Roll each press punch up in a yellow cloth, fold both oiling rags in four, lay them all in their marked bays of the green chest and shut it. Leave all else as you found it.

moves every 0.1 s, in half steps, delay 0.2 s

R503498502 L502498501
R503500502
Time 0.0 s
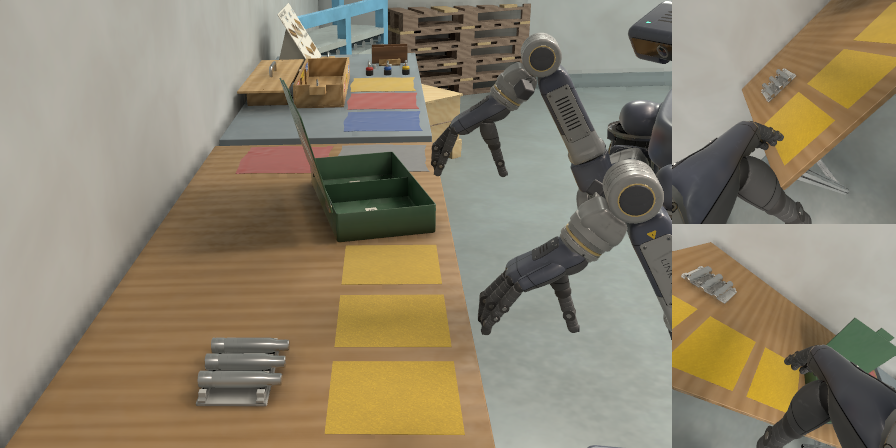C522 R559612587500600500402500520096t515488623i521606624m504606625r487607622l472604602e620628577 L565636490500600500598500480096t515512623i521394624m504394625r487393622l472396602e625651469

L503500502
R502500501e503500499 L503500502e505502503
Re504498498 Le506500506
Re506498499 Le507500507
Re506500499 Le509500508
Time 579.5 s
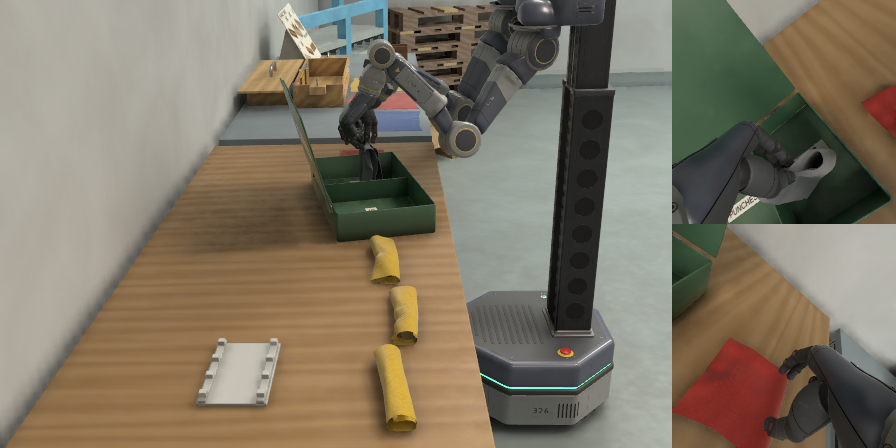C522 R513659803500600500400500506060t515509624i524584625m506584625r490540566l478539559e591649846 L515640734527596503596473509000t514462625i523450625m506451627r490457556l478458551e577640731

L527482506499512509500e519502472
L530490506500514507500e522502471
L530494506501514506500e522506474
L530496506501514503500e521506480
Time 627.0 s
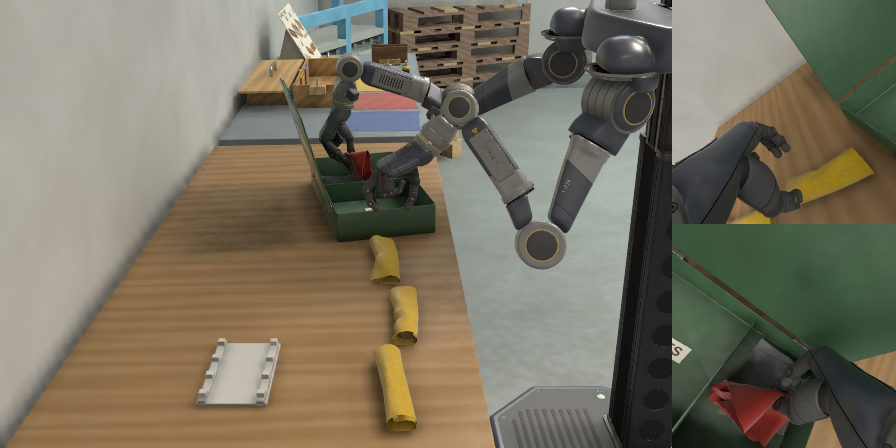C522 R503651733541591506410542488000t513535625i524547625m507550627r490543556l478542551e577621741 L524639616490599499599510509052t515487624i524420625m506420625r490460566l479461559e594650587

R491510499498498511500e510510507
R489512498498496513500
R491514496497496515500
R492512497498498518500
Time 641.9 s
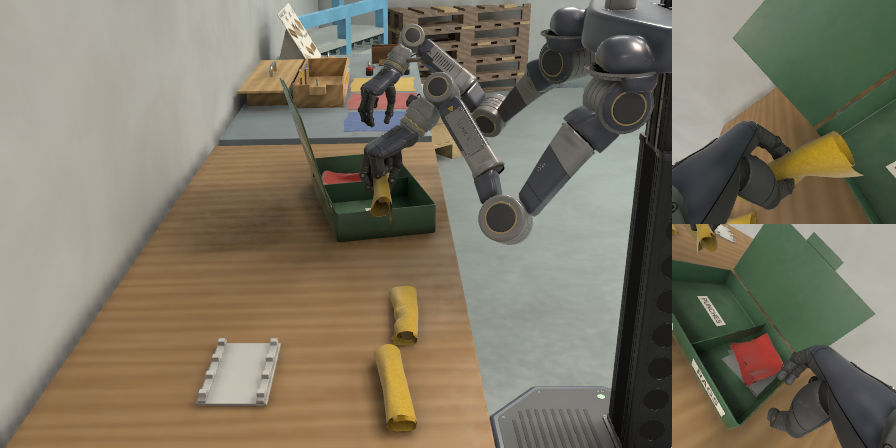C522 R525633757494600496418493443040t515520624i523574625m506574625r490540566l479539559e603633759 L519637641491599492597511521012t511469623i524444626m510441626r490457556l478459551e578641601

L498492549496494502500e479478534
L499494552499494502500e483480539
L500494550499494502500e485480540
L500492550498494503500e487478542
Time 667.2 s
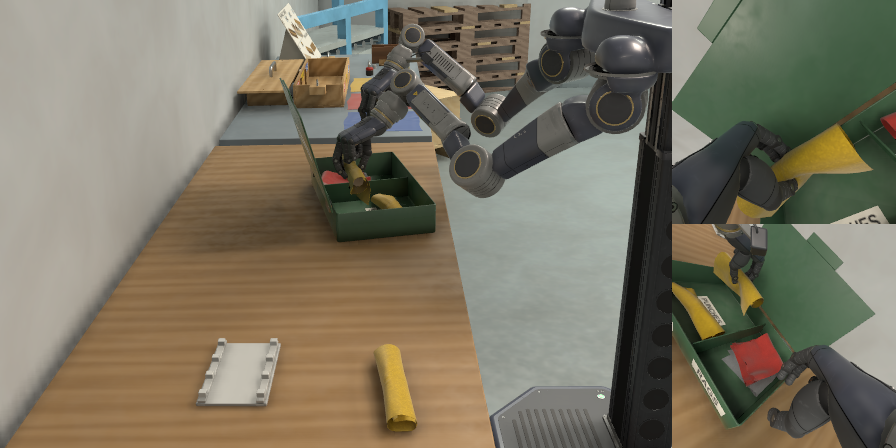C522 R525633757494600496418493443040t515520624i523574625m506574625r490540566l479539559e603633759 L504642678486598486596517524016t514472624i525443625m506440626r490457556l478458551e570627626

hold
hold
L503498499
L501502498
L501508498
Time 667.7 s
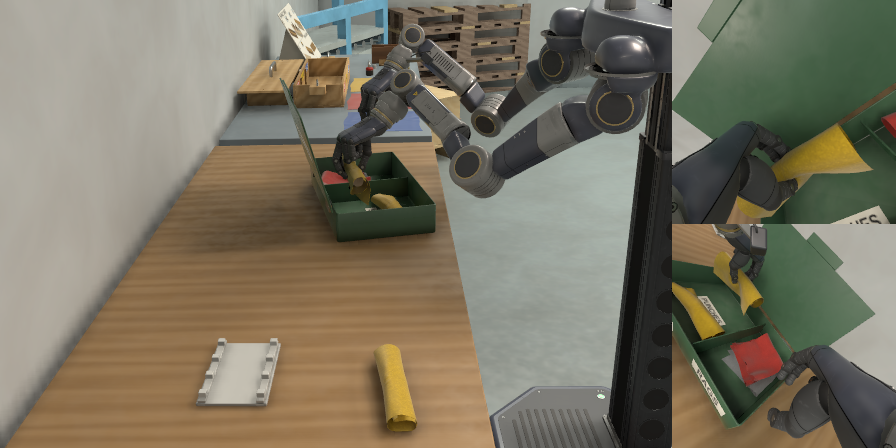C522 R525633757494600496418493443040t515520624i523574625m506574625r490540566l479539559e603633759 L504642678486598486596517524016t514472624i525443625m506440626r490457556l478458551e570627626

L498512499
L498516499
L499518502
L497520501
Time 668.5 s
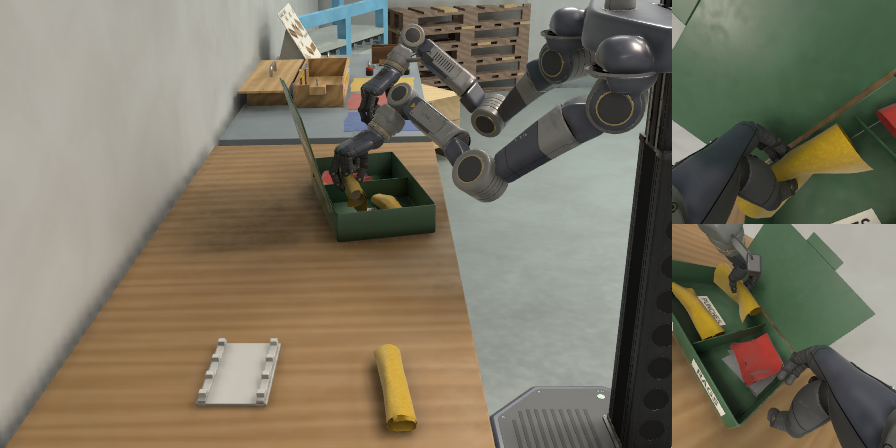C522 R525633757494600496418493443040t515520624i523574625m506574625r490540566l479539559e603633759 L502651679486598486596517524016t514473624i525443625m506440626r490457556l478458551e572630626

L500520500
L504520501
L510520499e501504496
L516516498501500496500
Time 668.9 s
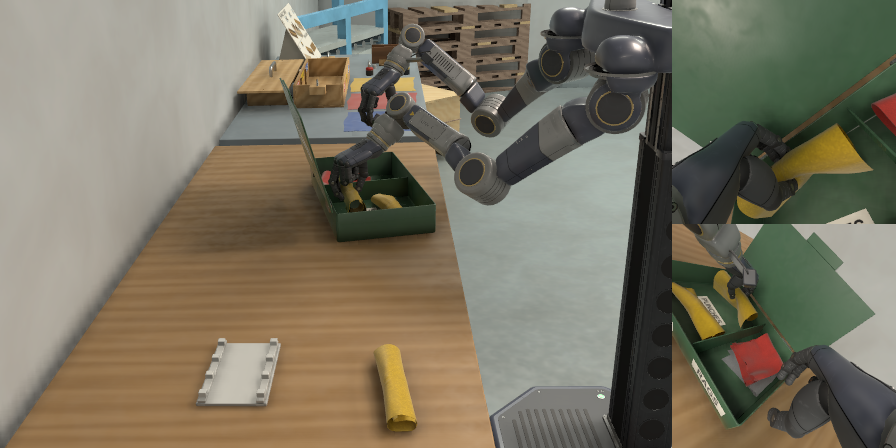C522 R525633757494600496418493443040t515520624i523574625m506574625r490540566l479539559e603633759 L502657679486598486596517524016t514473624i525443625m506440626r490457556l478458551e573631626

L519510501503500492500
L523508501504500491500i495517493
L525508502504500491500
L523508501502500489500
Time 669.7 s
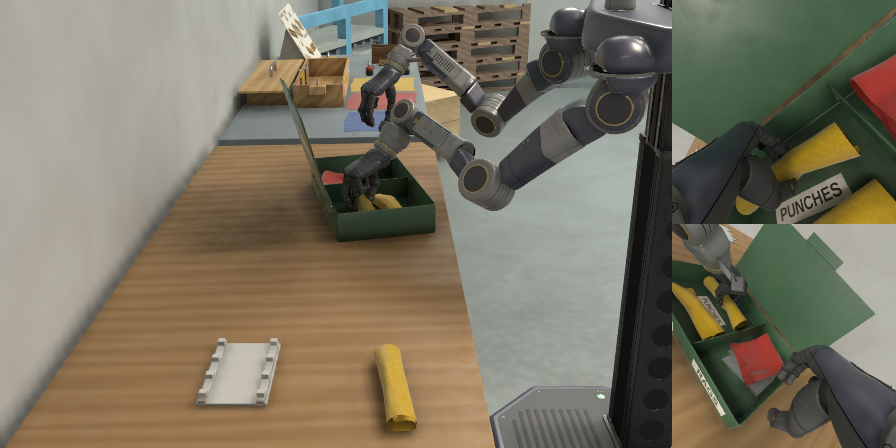C522 R525633757494600496418493443040t515520624i523574625m506574625r490540566l479539559e603633759 L511664681498599490597505524016t514472624i524443625m506441626r490457556l478458551e575634625

L519504501503500492500
L516502501502500494500
L513500499501500496500
L510498499501500496500
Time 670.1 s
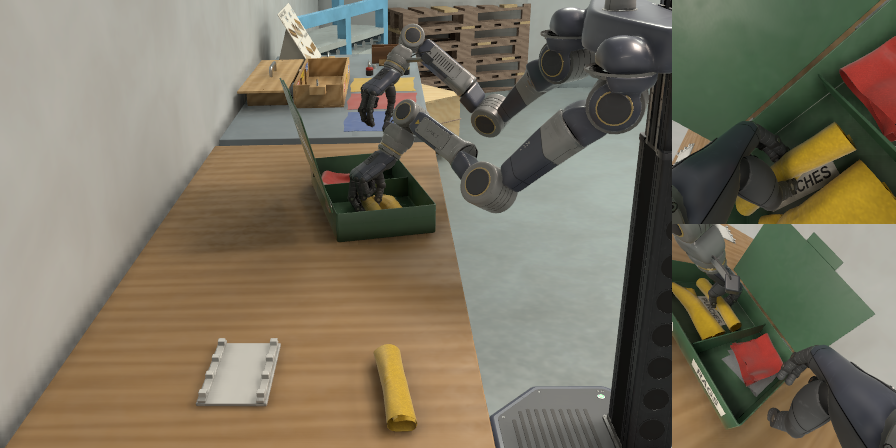C522 R525633757494600496418493443040t515520624i523574625m506574625r490540566l479539559e603633759 L515666682503600492597499524016t514472624i524443625m506441626r490457556l478458551e576636625

L508498498
hold
hold
hold
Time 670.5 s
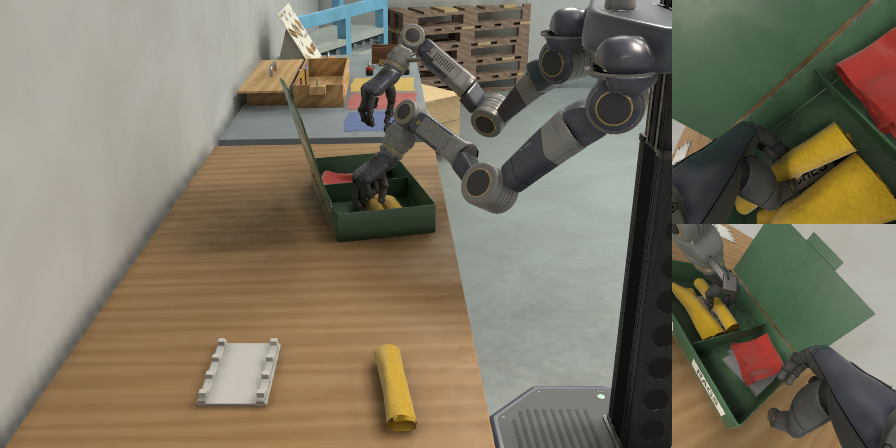C522 R525633757494600496418493443040t515520624i523574625m506574625r490540566l479539559e603633759 L516666682505600492597497524016t514472624i524443625m506441626r490457556l478458551e577636625

L501498498
L501502498
hold
L504498498
hold
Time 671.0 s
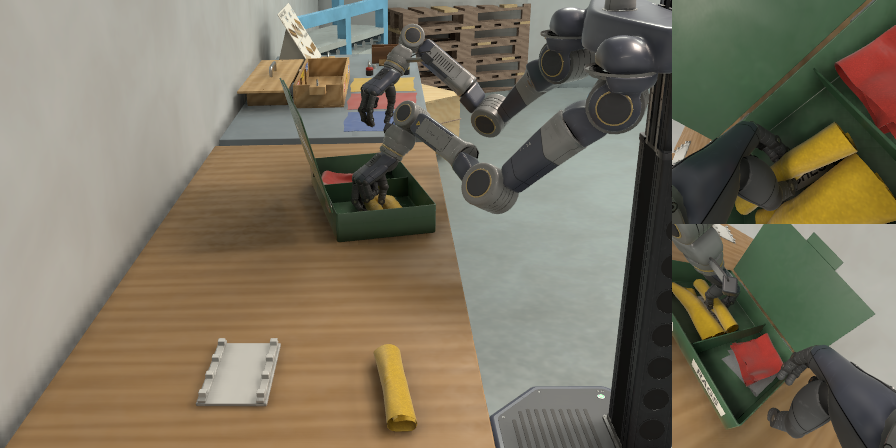C522 R525633757494600496418493443040t515520624i523574625m506574625r490540566l479539559e603633759 L516667682506600492597497524016t514472624i524443625m506441626r490457556l478458551e577636625

hold
L501498498t504466487
Lt503473491i498512495m499512494r500501502l500501501
Lt502487497i499501498m500502497r500501504l501502505
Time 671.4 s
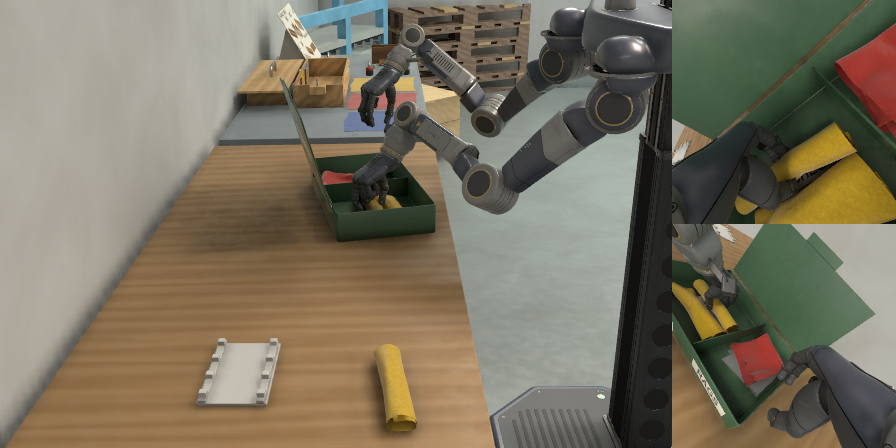C522 R525633757494600496418493443040t515520624i523574625m506574625r490540566l479539559e603633759 L516667682505600492597497524016t514472624i524443625m506441626r490457556l478458551e577636625

Lt501498500i500493500m500495499r500503507l501503506
Lt501500500i500493500m501495499r500502507l501502506
Li500494500m500497499r500501505
L502496497r500500502
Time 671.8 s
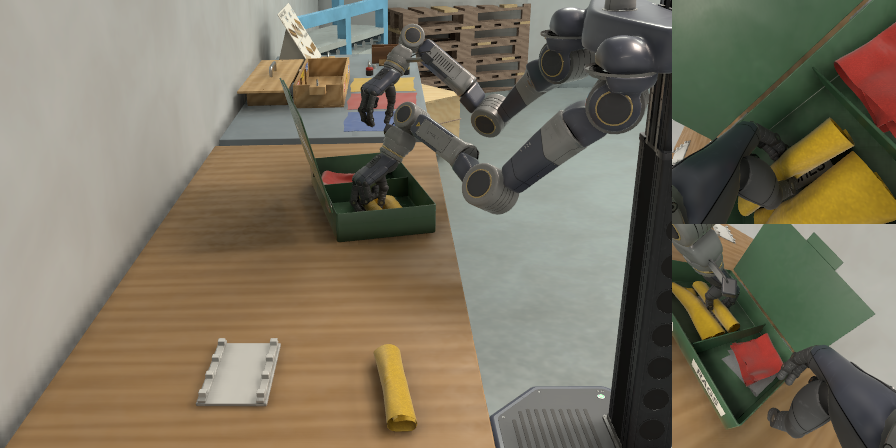C522 R525633757494600496418493443040t515520624i523574625m506574625r490540566l479539559e603633759 L516667682505600492597497524024t515473624i524435626m506434626r490460563l479461557e577636625

Lt499496500r500500502l500500501
Ll500500501
Lt500491498i499504499m500503499r500499500
Lt501486496i499507498m500506498r500500497l500500498
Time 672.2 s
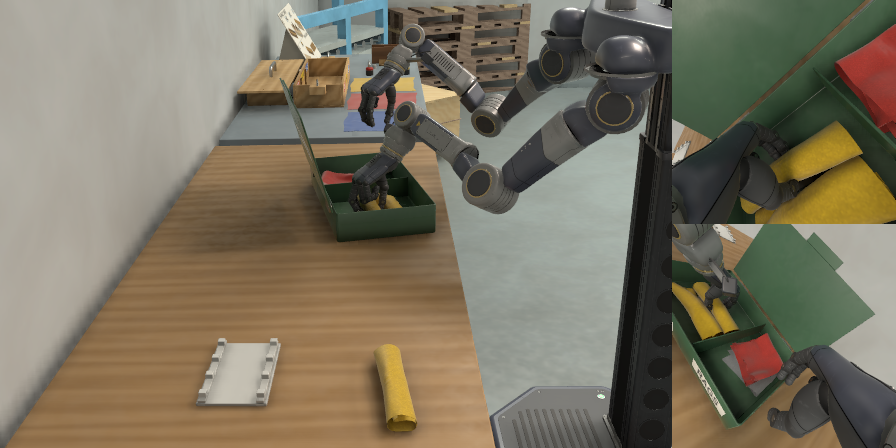C522 R525633757494600496418493443040t515520624i523574625m506574625r490540566l479539559e603633759 L516667682505600492597497524028t515474625i524432625m506432625r490460566l479461559e577636625

Lt501484495i499508498m500507497r500500498l501500498
Lt501489497i499505499m500505498
Lt500499499i500500499m500499499r500500501l500500501
Lt500505500i500496500m500496500r500500502
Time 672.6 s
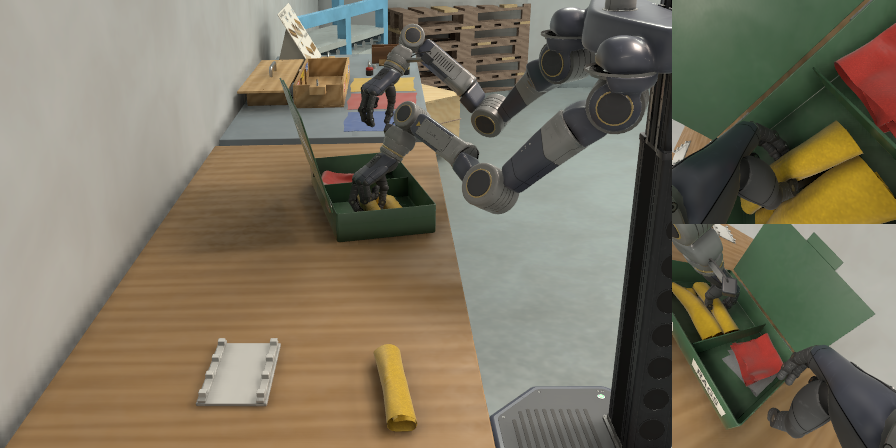C522 R525633757494600496418493443040t515520624i523574625m506574625r490540566l479539559e603633759 L516667682506600492597497524026t515473624i524432625m507432625r490460564l479461557e577636625

Lt500506500i500496500m500496500l500500502
hold
hold
hold
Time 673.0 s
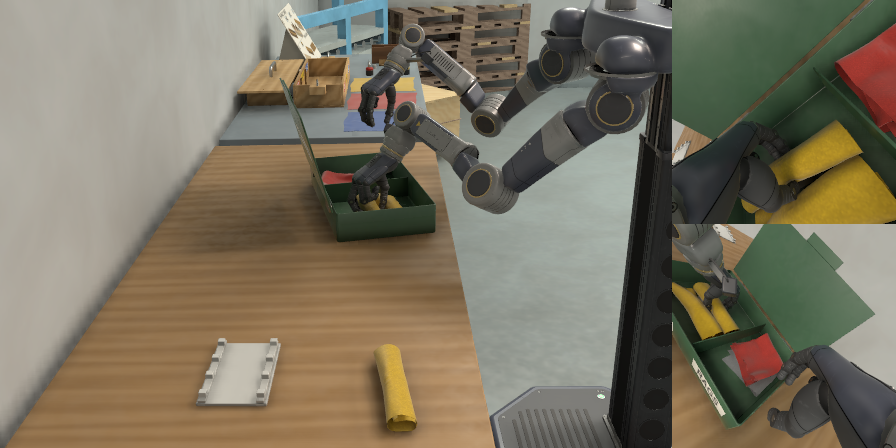C522 R525633757494600496418493443040t515520624i523574625m506574625r490540566l479539559e603633759 L516667682505600492597497524035t515478624i524428625m507428625r490460566l479461559e577636625

hold
L499498497t500504500i500496500m500496500
L495498497
hold
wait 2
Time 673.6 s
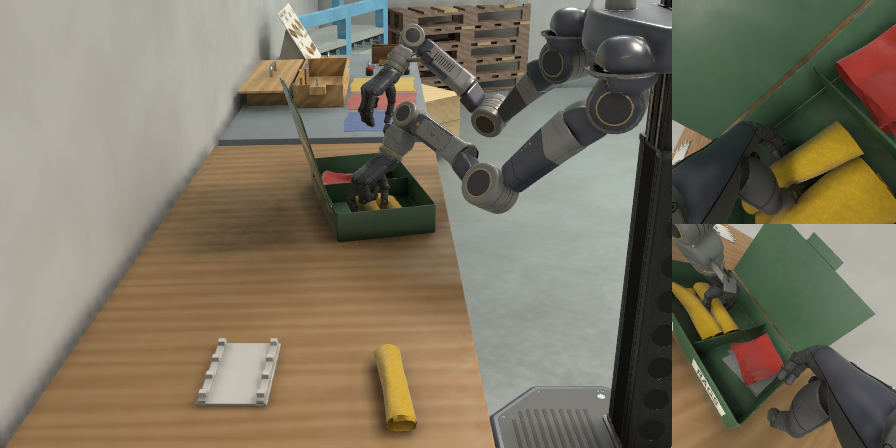C522 R525633757494600496418493443040t515520624i523574625m506574625r490540566l479539559e603633759 L515667682506600492597497524043t515482624i524424625m507424625r490460566l479461560e577636626

L501488498
L501474498
L503458499
L504444498502500501500
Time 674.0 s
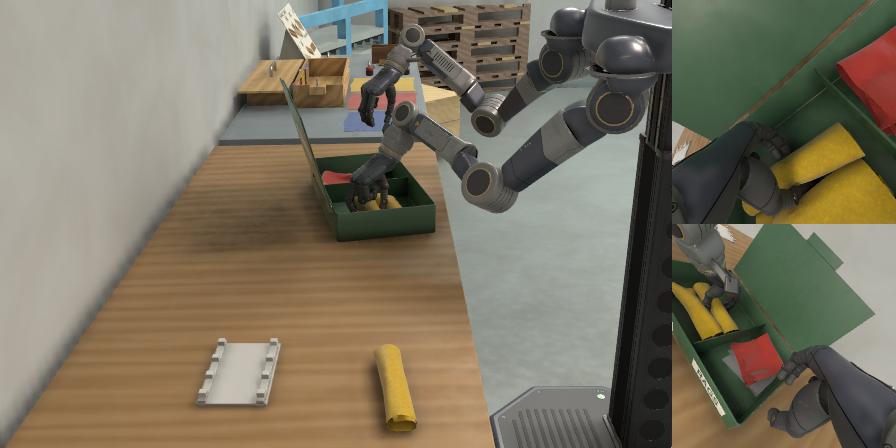C522 R525633757494600496418493443040t515520624i523574625m506574625r490540566l479539559e603633759 L515665682505600492597497524044t515483624i524424625m507424625r490460566l479461560e576635626

L507430497503502502500
L509424497505502503500
L508450498
hold
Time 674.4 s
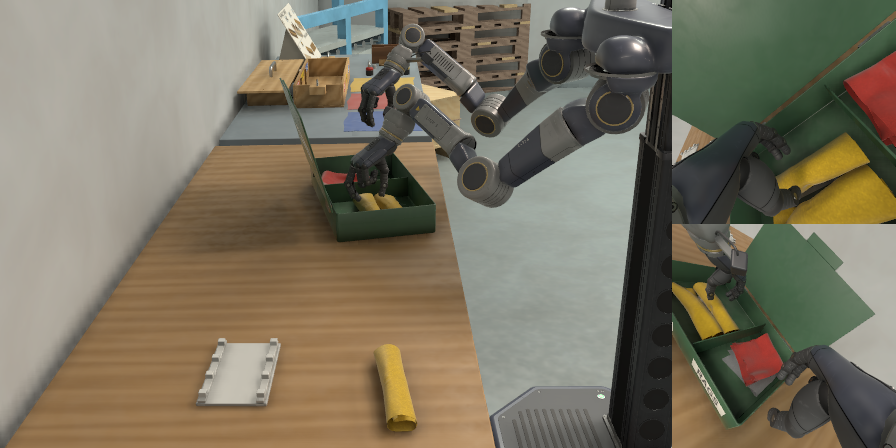C522 R525633757494600496418493443040t515520624i523574625m506574625r490540566l479539559e603633759 L516652682504600494597497523044t515483624i524424625m507424625r490460566l479461560e573631627

hold
hold
hold
hold
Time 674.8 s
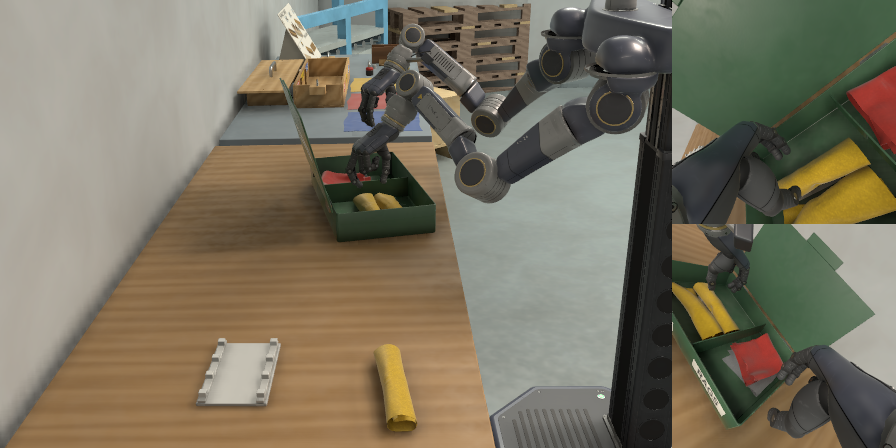C522 R525633757494600496418493443040t515520624i523574625m506574625r490540566l479539559e603633759 L516648682504600495597498523044t515483624i524424625m507424625r490460566l479461560e573631627

L508466481502500504500t500507500i500493500m500493500
L511438462506502506500e486494474
L510448439
L506474420502502501500
L502492410500502500500
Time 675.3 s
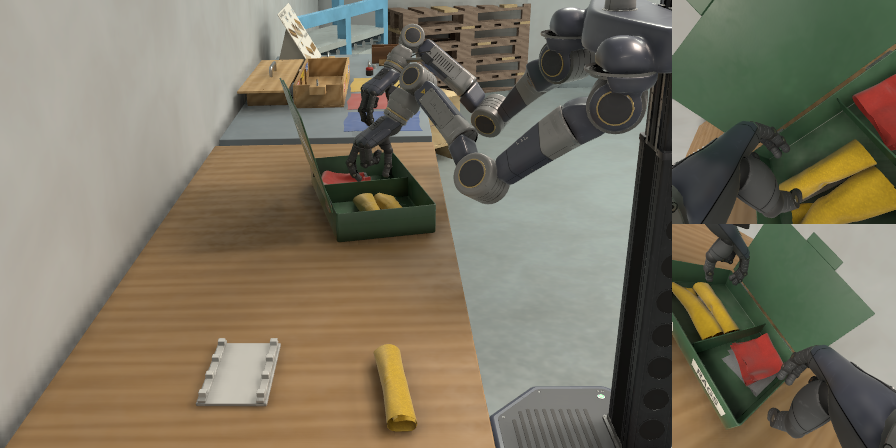C522 R525633757494600496418493443040t515520624i523574625m506574625r490540566l479539559e603633759 L517640677500600497598500522056t515488624i524418625m507418625r490460566l479461560e571631622

L502498407500502500500
L503500408500502500500
L503502408500502500500
L502502407
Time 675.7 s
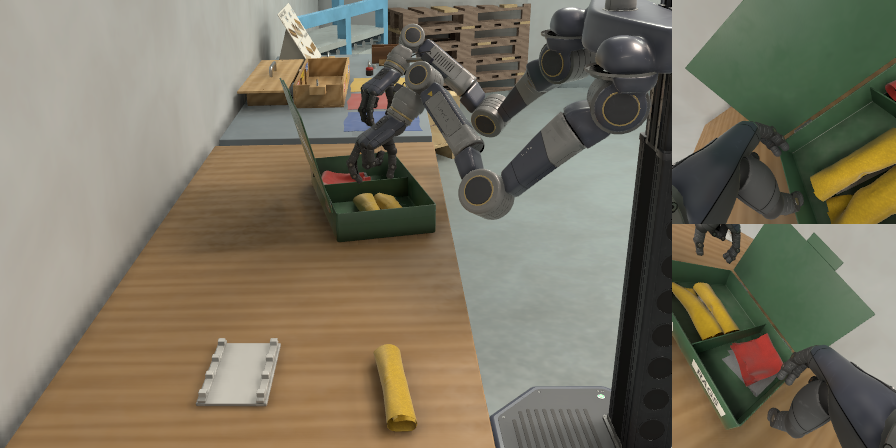C522 R525633756494600496418493443040t515520624i523574625m506574625r490540566l479539559e603633759 L518639657500600498598500521057t515489624i524417625m507417625r490460566l479461560e574637609

L502502407500502500500e520518446
L502500410e521516447
L502500410501502498500
L502502407
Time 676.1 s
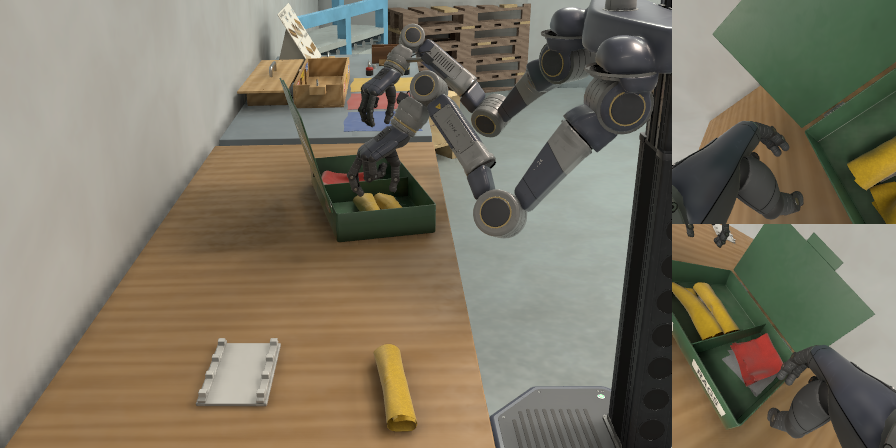C522 R525633757494600496418493443040t515520624i523574625m506574625r490540566l479539559e603633759 L518639637500600498598500519058t515489624i524417625m507417625r490460566l479461560e579642597

L502502407500502500500
L502500410
L502500410
L503502408500502500500
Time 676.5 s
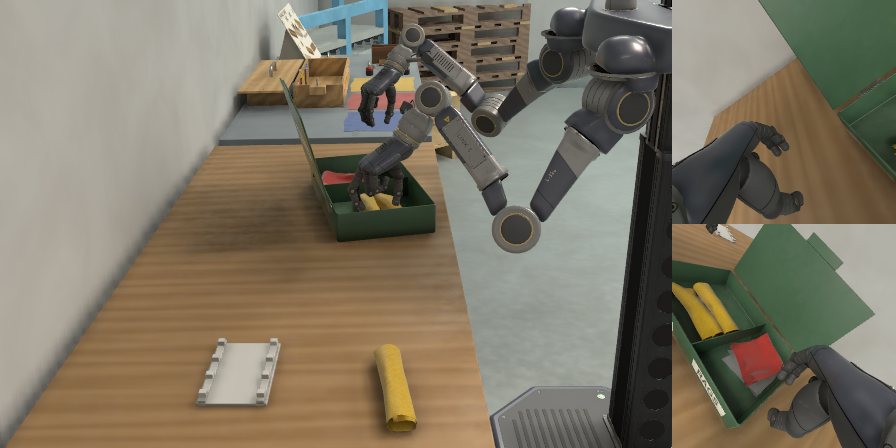C522 R525633757494600496418493443040t515520624i523574625m506574625r490540566l479539559e603633759 L518640618500600498598500518058t515489624i524417625m507417625r490460566l479461560e586646589

L502502407
L502500410502502501500e523502465
L502500410
L503502408
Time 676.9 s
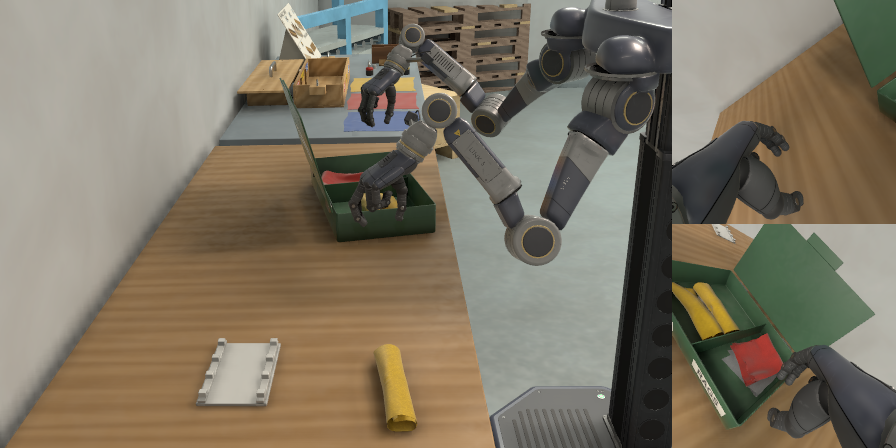C522 R525633756494600496418493443040t515520624i523574625m506574625r490540566l479539559e603633759 L518640598500600499599500516058t515489624i524417625m507417625r490460566l479461560e591647582

L503502408500502500500
L502500410
L502500410500502500500
L501500409
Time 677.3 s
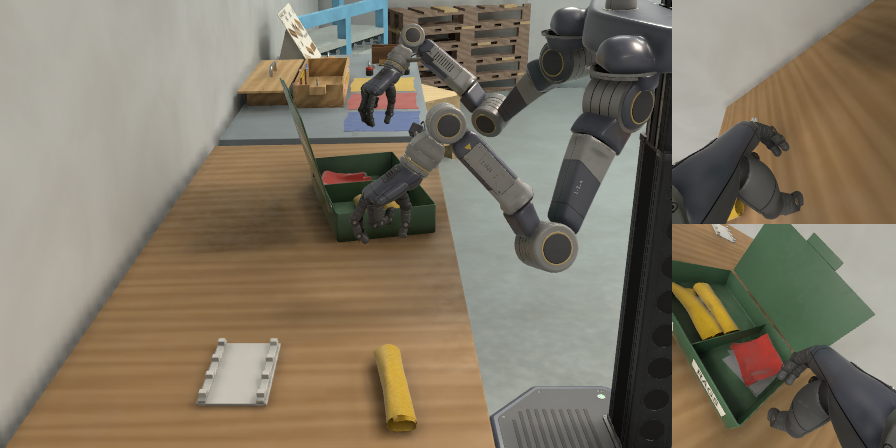C522 R525633756494600496418493443040t515520624i523574625m506574625r490540566l479539559e603633759 L518640578500600499599500515058t515489624i524417625m507417625r490460566l479461560e595647576

L503502408
L502502410502502501500
L502500410
L502502410e505480465
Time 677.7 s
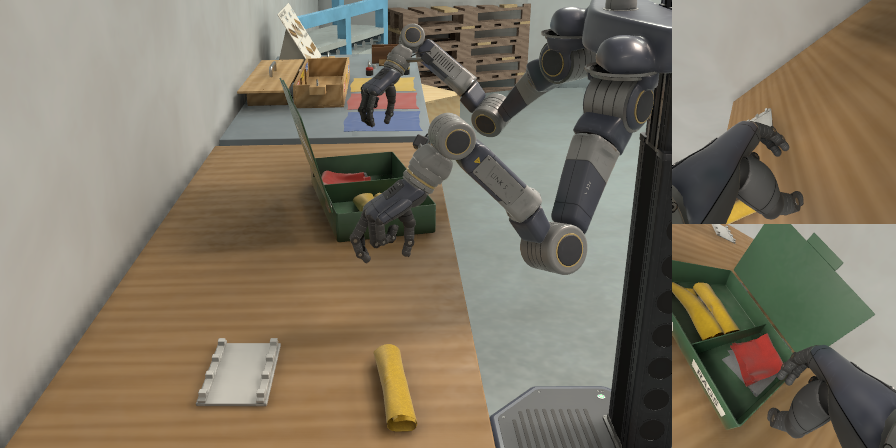C522 R525633756494600496418493443040t515520624i523574625m506574625r490540566l479539559e603633759 L518641558500600500599500514058t515489624i524417625m507417625r490460566l479461560e596645570

L502504410499502502500
L502508410
L504512411
L502520415
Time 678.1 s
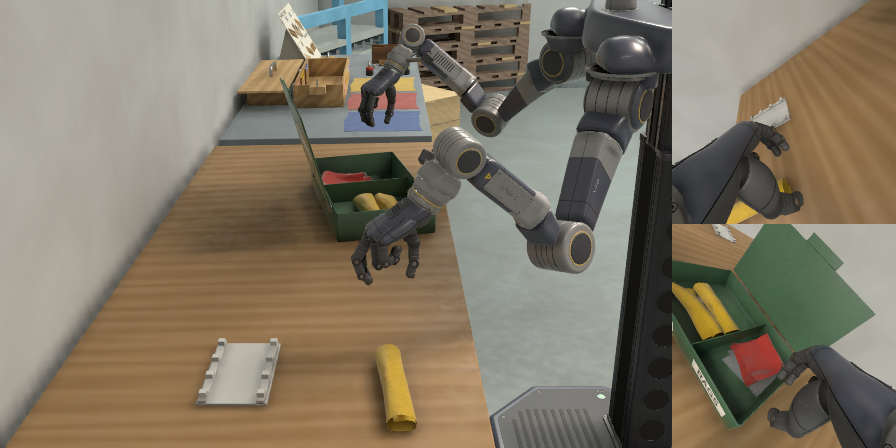C522 R525632756494600496418493443040t515520624i523574625m506574625r490540566l479539559e603633759 L518642538500600500599500512058t515489624i524417625m507417625r490460566l479461560e597640562

L502526415500500500500
L503532420
L501534426499500502500
L500534435
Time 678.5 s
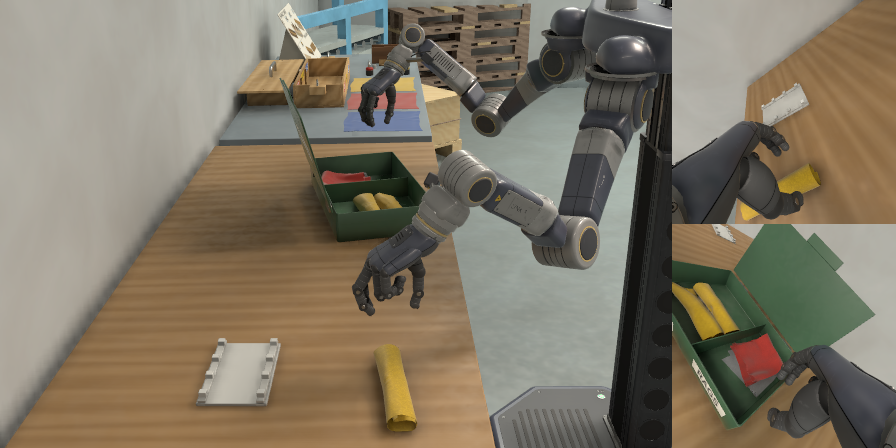C522 R525632756494600496418493443040t515520624i523574625m506574625r490540566l479539559e603633759 L518647519501600501599499512058t515489624i524417625m507417625r490460566l479461560e597635557

L502532443
L501526455
L503520463
L503514473
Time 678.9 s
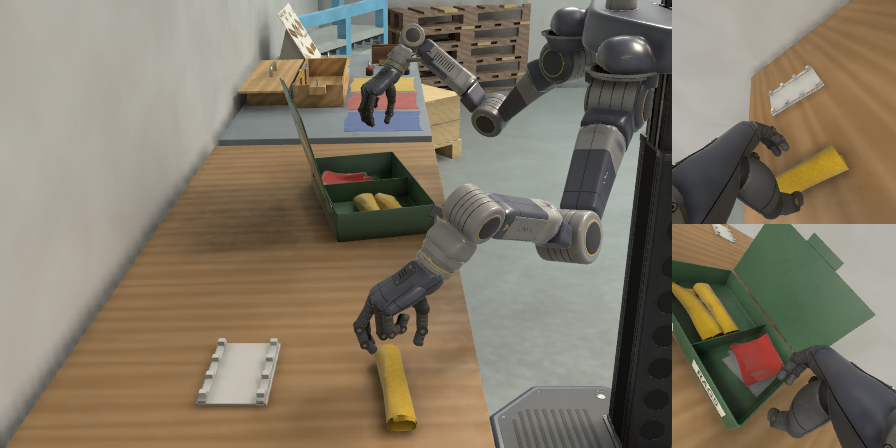C522 R525632756494600496418493443040t515520624i523574625m506574625r490540566l479539559e603633759 L518655505500600501599500512058t515489624i524417625m507417625r490460566l479461560e597631553

L502508482
L501504491
L501500498
hold
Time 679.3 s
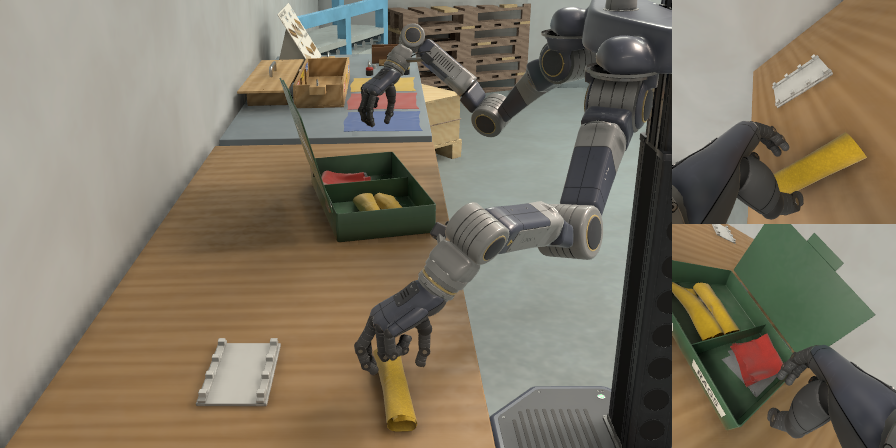C522 R525632756494600496418493443040t515520624i523574625m506574625r490540566l479539559e603633759 L518658500500600500599500512058t515489624i524417625m507417625r490460566l479461560e596629552

hold
hold
hold
L502498504
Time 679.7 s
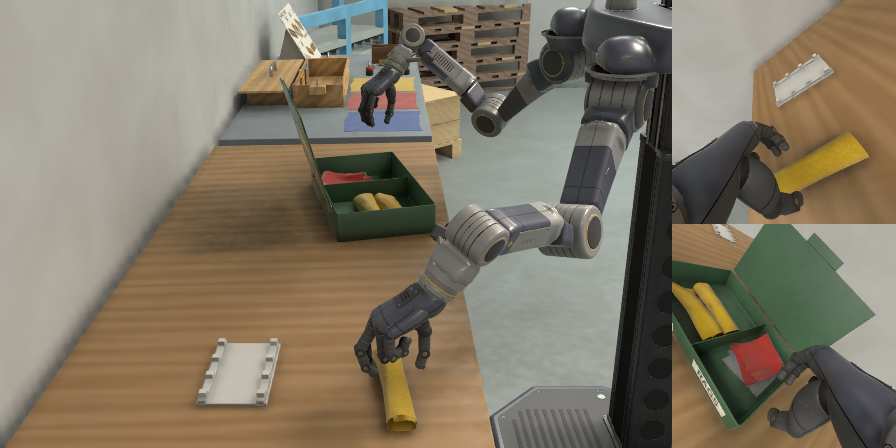C522 R525632756494600496418493443040t515520624i523574625m506574625r490540566l479539559e603633759 L518658500500600500599500512058t515489624i524417625m507417625r490460566l479461560e596629552

hold
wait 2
L502506501
L502512501
L501520503
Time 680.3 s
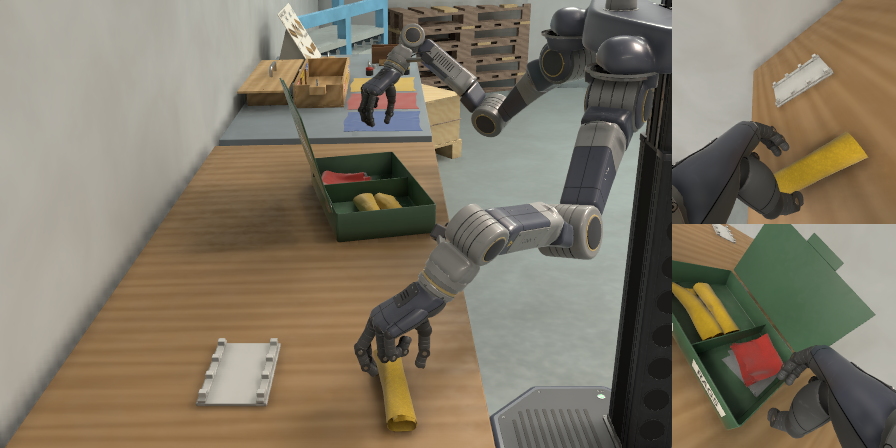C522 R525632756494600496418493443040t515520624i523574625m506574625r490540566l479539559e603633759 L518658500500600500599500512058t515489624i524417625m507417625r490460566l479461560e596629552

L502524501
L500528500
L500526500
L502524501
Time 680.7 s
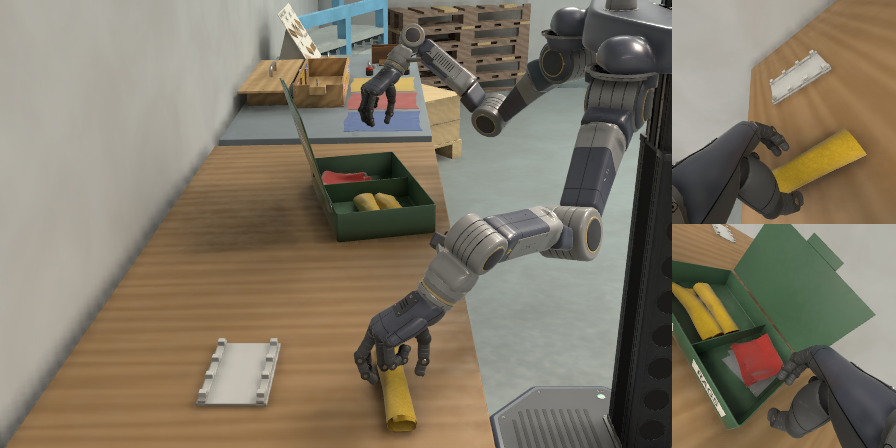C522 R525632756494600496418493443040t515520624i523574625m506574625r490540566l479539559e603633759 L518663500500600500599500512058t515489624i524417625m507417625r490460566l479461560e596631553

L502518501
L502514501
L502510501
hold
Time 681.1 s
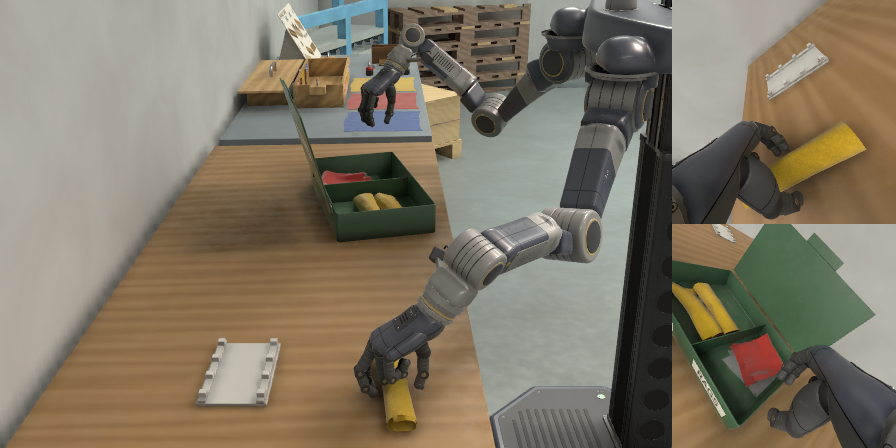C522 R525632756494600496418493443040t515520624i523574625m506574625r490540566l479539559e603633759 L518668500500600500599500512058t515489624i524417625m507417625r490460566l479461560e597632554

hold
hold
Lt500493500i500505500m500505500
hold
Li500505500m500505500
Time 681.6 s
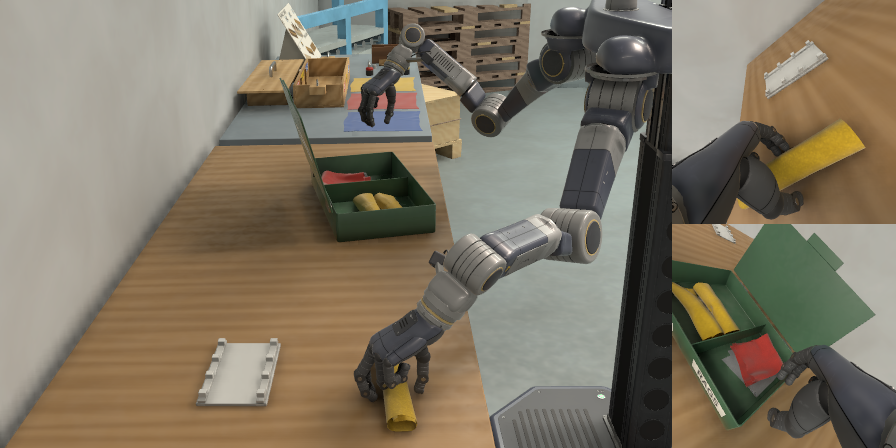C522 R525632756494600496418493443040t515520624i523574625m506574625r490540566l479539559e603633759 L518669500500600500599500512055t515488624i524418625m507418625r490460566l479461560e597632554

Lt500496500i500505500m500505500
Lt500497500i500505500m500505500
Lt500497500i500505500m500505500
Lt500497500i500505500m500505500
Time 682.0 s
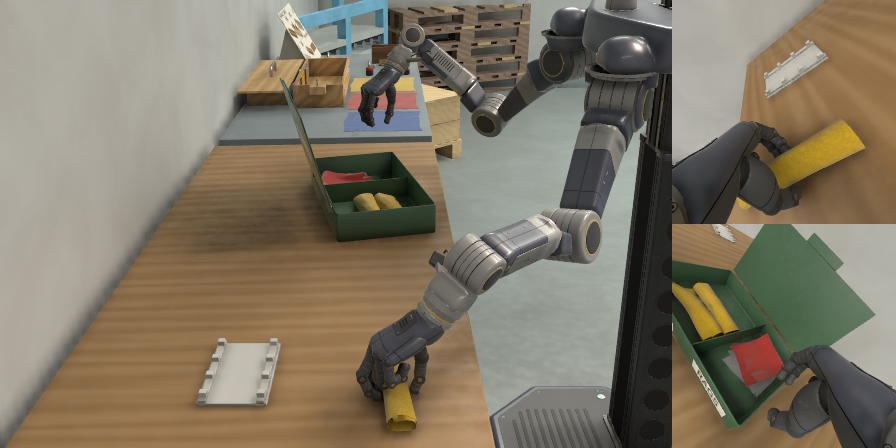C522 R525632756494600496418493443040t515520624i523574625m506574625r490540566l479539559e603633759 L518669500500600500599500512041t515481624i524425625m507425625r490460566l479461560e597632554

Lt500496500i500505500m500505500
Lt500496500i500505500m500505500
Lt500496500i500505500m500505500
Lt500496500i500505500m500505500
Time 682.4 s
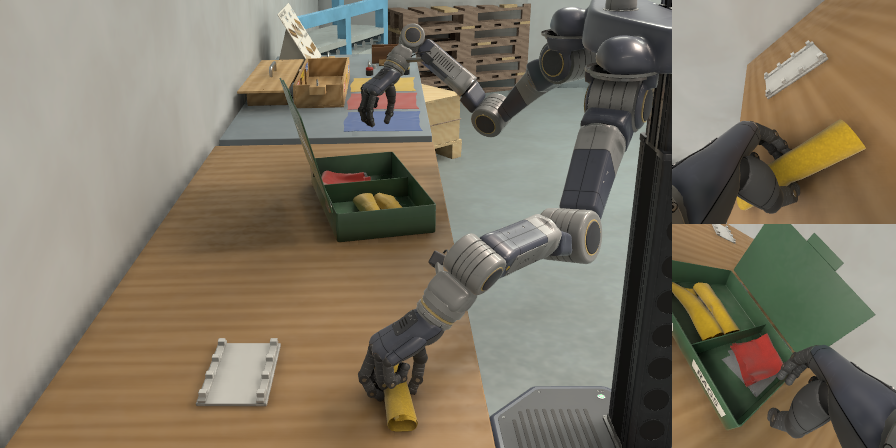C522 R525632756494600496418493443040t515520624i523574625m506574625r490540566l479539559e603633759 L518669500500600500599500512032t515477624i524431625m507430625r490460566l479461560e597632554

Lt500496500i500505500m500505500
Lt500496500i500506500m500506500
Lt500495500i500507500m500506500
Lt500494499i500508499m500507499
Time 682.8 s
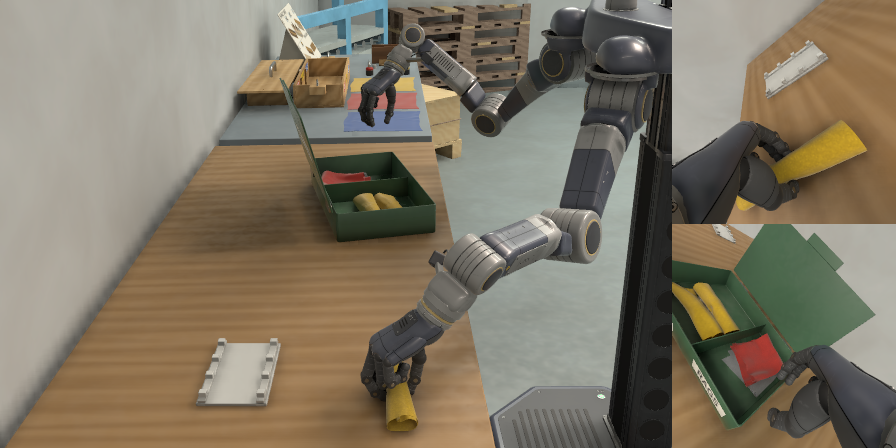C522 R525632756494600496418493443040t515520624i523574625m506574625r490540566l479539559e603633759 L518669500500600500599500512026t515476625i524435626m507435626r490460566l479461560e597632554

Lt500498499i499509499m499508499
Li499504499m499508499
Lt501483497i498508497m499507497r500500499l500500499
Lt503469492i497513495m499511494r500500497l500500498
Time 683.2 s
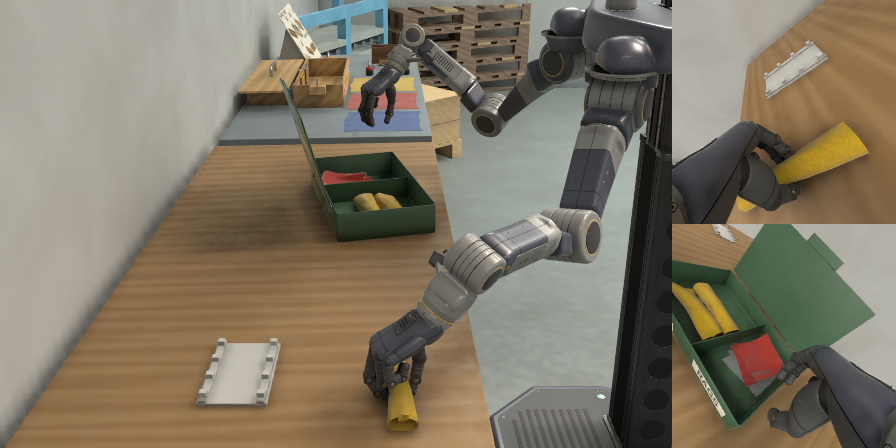C522 R525632756494600496418493443040t515520624i523574625m506574625r490540566l479539559e603633759 L518669500500600500599500512025t515479625i524440626m506440627r490460566l479461560e597632554

Lt504459485i497519492m499516490l501500497
Lm499517491r500500497
Lr500500497l501499497
Lr500500497
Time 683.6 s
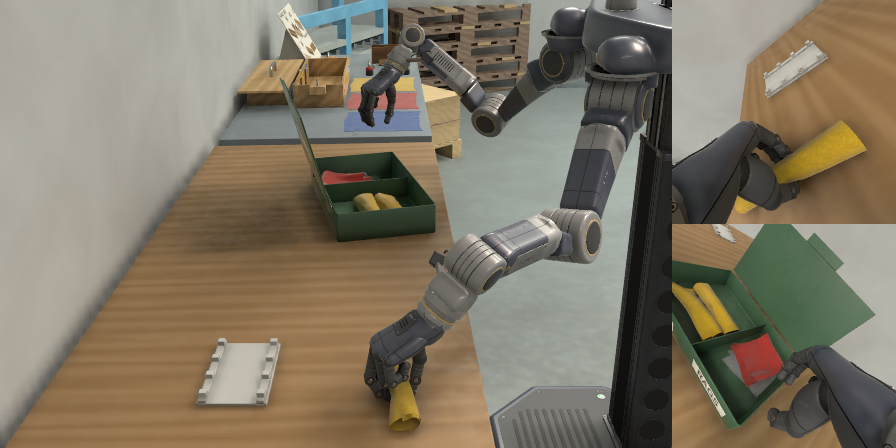C522 R525632756494600496418493443040t515520624i523574625m506574625r490540566l479539559e603633759 L518669500500600500599500512021t515476625i526441626m506440625r490460563l479461557e597632554

Lr500500497l500500498
Lr500500497l500500498
Ll500500498
Lr500499498l500499498
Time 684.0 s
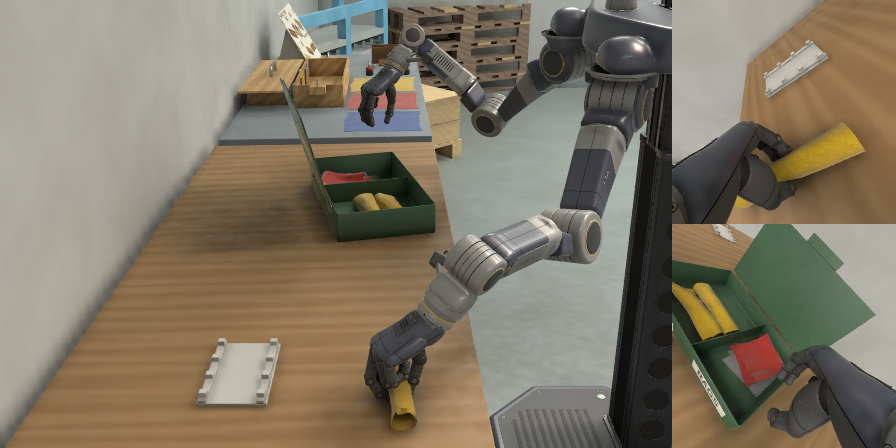C522 R525632756494600496418493443040t515520624i523574625m506574625r490540566l479539559e603633759 L518669500500600500599500512017t514472624i526441625m505440625r490460559l479460553e597632554

hold
Lt505465486l500499499
Lr499499499l500499499
hold
